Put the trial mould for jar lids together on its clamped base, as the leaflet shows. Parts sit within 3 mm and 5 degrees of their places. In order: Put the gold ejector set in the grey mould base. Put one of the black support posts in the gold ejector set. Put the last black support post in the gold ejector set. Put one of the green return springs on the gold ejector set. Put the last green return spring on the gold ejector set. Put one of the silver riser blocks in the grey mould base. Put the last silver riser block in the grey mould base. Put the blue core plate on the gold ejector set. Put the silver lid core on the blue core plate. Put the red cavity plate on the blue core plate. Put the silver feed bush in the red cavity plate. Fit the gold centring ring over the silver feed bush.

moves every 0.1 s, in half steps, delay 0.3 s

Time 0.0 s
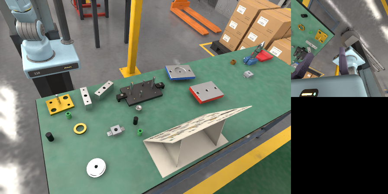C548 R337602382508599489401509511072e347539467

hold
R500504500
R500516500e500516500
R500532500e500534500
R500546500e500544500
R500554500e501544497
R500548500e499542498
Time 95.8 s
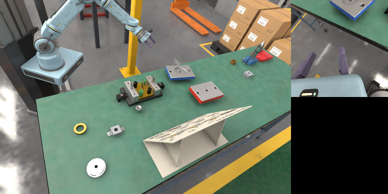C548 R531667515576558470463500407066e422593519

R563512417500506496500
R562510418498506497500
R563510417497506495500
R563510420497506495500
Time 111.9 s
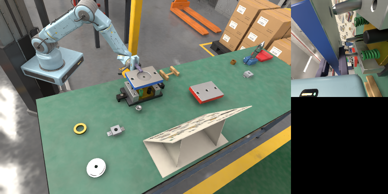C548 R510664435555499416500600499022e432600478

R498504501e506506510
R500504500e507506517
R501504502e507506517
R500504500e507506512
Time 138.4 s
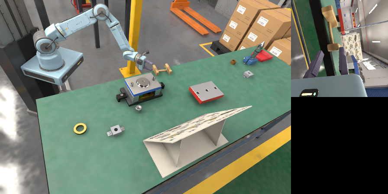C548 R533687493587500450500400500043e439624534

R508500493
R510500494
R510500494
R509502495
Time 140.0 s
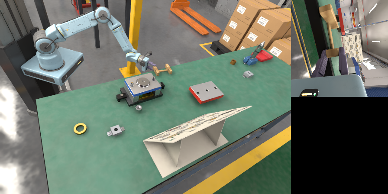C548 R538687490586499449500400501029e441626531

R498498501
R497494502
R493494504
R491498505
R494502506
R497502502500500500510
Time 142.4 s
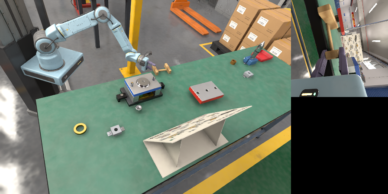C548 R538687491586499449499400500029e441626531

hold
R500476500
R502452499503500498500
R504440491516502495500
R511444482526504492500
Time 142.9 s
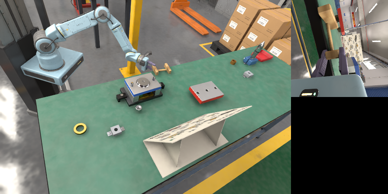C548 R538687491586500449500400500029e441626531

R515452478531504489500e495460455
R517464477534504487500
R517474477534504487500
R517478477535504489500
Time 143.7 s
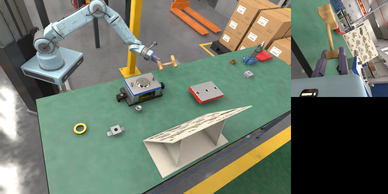C548 R543668483584509446485409462029e438611518

R518492476534506487500
R518494476535504489500
R517496474533504490500
R517496474535504489500
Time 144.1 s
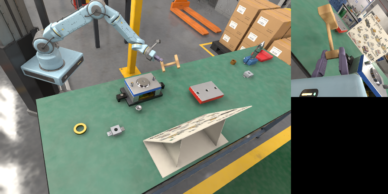C548 R546666478583516446476423440029e438609510

R518500476534504487500
R517500474534504487500
R519502473535504489500e506508455
R520502475535504489500e505508453
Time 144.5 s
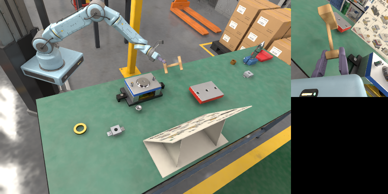C548 R550665472583523449468444424029e440609502

R520500475535506489500
R518500476532506488500
R518502476534504487500
R519504473535504489500
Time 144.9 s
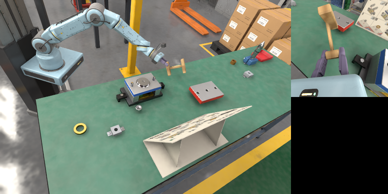C548 R554665467583529452461469413029e441610493

R521502472535504489500
R522500471532504488500
R523502468532504488500
R526504464535506489500
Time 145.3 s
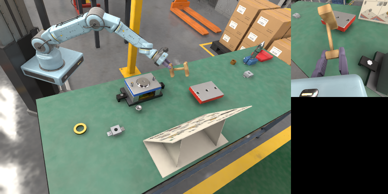C548 R559666461584534457456495410029e442613485

R532506456535506489500
R537508449531504489500
R541510442523502492500
R543512446515502494500
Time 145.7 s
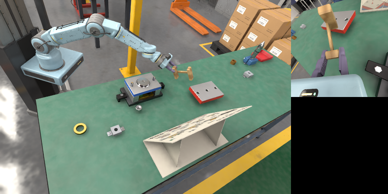C548 R564666454585537463453522415029e444618477

R536512454509500495500
R528510461507500496500
R517502477
hold
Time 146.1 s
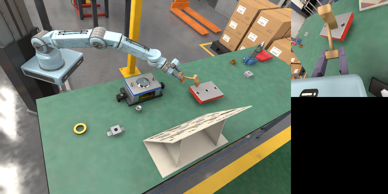C548 R573669442586538467453538421029e448632469

hold
R500500500
hold
hold
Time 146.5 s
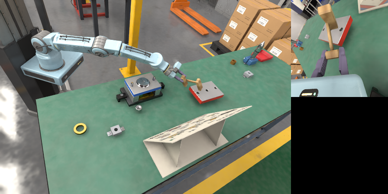C548 R575669438587537468453540421029e451643466

R500504500
R501508497500502500500
R502510496
R502510496
R502508496
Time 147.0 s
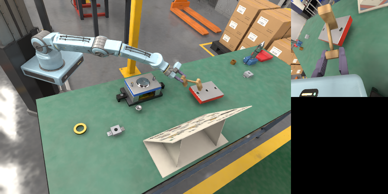C548 R575670438587537468453540421029e451643466

R502508496500502500500
R502510499
R500510500
R500508500
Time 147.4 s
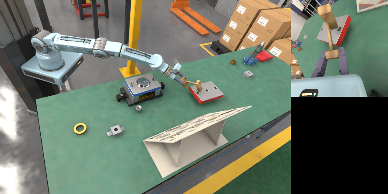C548 R576672437587537467452540422029e451646467

R500508500
R500508500
R500508500
hold
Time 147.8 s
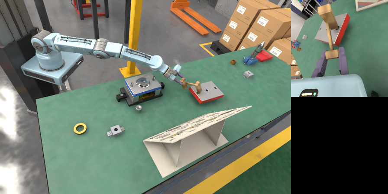C548 R576674437586538466452540422029e452648467

hold
hold
hold
hold
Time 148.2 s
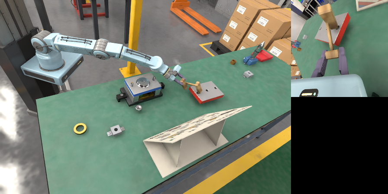C548 R576675437587536466453540422029e452648467

R493502500503500505500
R487498498505500509500
R484496500
R484498500501502506500
R484498500502502508500
R484498500502504508500
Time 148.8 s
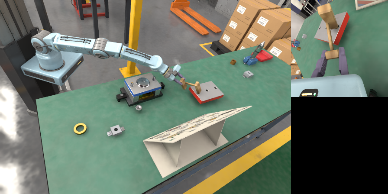C548 R575674437586539467452540422029e451646466

R484498500501504506500
R482498501500504507500
R484498500501502506500
R487498501501502506500
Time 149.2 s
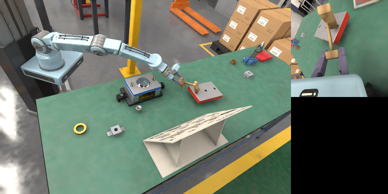C548 R572673437584542467450539423029e450640465

hold
hold
hold
R490500499500506504500
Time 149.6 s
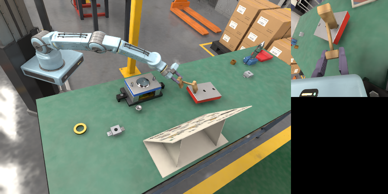C548 R570673437583545467449538423029e448636464

R484498496500508507500
R479498496499510505500
R480500493499510503500
R481500495499510503500e493480500
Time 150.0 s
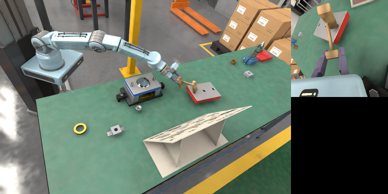C548 R569673438582546466447537424029e448635464

R480498493500508504500e492480498
R480498493500508504500e492480502
R480500493499510503500
R480500493499510503500
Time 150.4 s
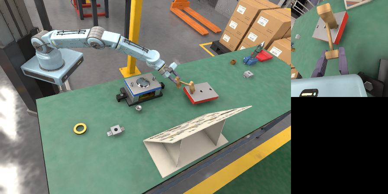C548 R565672437579547461442536427029e446630465

R481498495499508503500
R481498495499508503500
R481500495499508503500
R484498496499508503500
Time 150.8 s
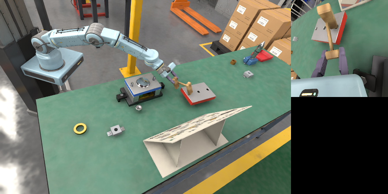C548 R562672435576548457438535430029e445626466

R485500495
R492500498501504502500
R494500497501504502500
R496500498
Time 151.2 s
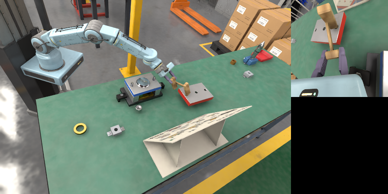C548 R558672434574549453435534432029e444622467

hold
R496498498
R499484498
R503466501502504499500
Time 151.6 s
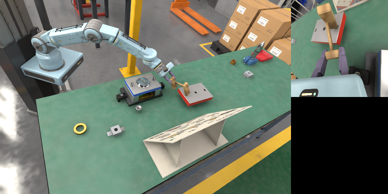C548 R558671434574549453435534432029e443621467

R524460514506504490500
R548470523510502481500
R559498526510502478500
R558518524510502478500
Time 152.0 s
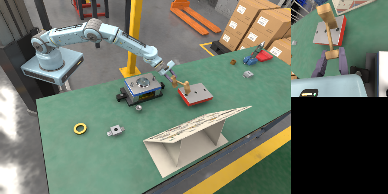C548 R558667434573549452434536434029e443620467

R547526521508502482500
R531524514505500488500
R516512507501500495500
hold
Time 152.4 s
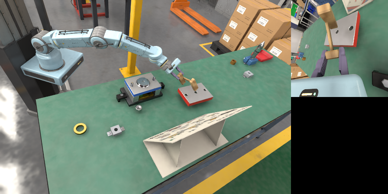C548 R570667440579541454439550439029e449632471

hold
hold
hold
R503502501500498500500
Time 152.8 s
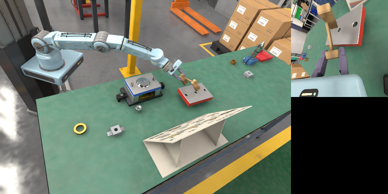C548 R573669441580539455440553440029e452640473

R504506500
R504508500500496500500
R504508500
R504508500500496500500
R504510500
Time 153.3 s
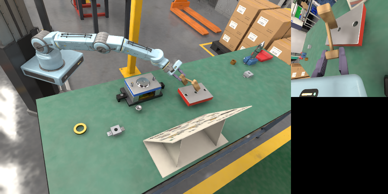C548 R574670441581539456441553439029e452641473

R502508499
R500508500
R500510500
R500508500498498501500
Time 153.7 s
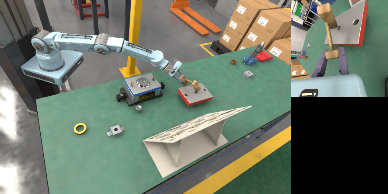C548 R575672441582539458443553438029e452643472

R501508502
R500506500500500500500
hold
R500504500
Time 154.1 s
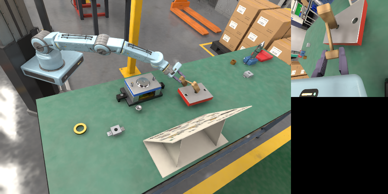C548 R575674441582539458443553437029e452644472

hold
hold
hold
R494500510502502503500
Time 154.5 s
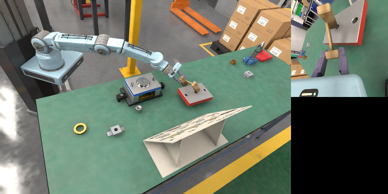C548 R575674441582538458443553437029e453644473

R490498522501504506500
R486498529501506506500
R486500531501506506500
R486500531499506505500
R487500530499506505500
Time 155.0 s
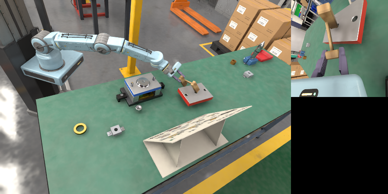C548 R574674443581539456441552438029e452642474

R488500528499508505500
R488500528500506504500
R489500529499506503500
R486500529499504503500
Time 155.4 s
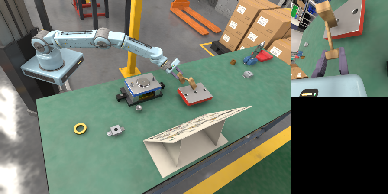C548 R571674450578541452437550440029e452637479

R485500530499504503500e494480510
R484500525e493478508
R484500525501502502500
R484498528501504502500
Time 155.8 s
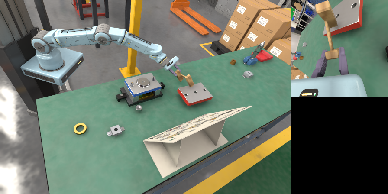C548 R569674456575542449434548443029e451633484

R484498528
R485498527498502501500
R485498527498504501500
R486498529
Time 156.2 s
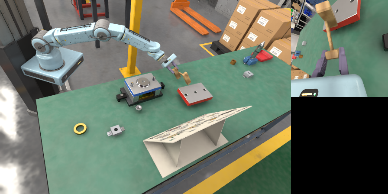C548 R565674462573543447432547444029e450628487

R485500527
R484500528499502503500
R484498528499504503500
R485498527
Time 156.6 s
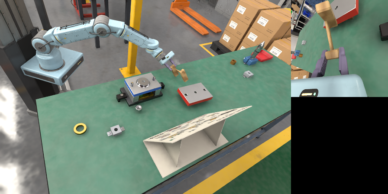C548 R562673468572543445430546446029e449625491

R485500527500504500500
R485500527
R486500529498502501500
R485498527498502501500
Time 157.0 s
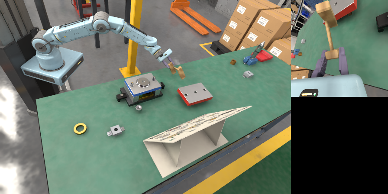C548 R559673474570544444429545447029e447621495

R486498524
R489500520500502500500
R492500514
R494500510500502500500
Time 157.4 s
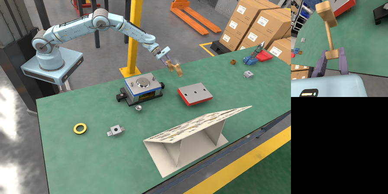C548 R556673480569544442427545448029e446619499

R497498506
hold
hold
R509492483500498500500
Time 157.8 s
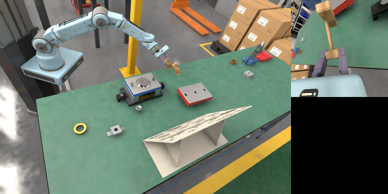C548 R553673483568544441427545449029e445618502

R519484464502496499500
R529480442502494496500
R538478430501492495500
R539488424501490495500
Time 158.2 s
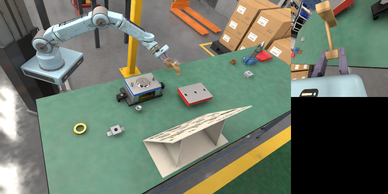C548 R554672482568544441427545448029e445618501

R540498422501490495500e513536439
R539504424502490496500
R539508427501490497500
R537508432500492496500
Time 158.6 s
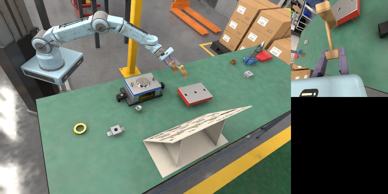C548 R561668468572543446431547445029e447621491

R535508436501492495500
R528506445502492496500
R521504460501494497500
R511504480
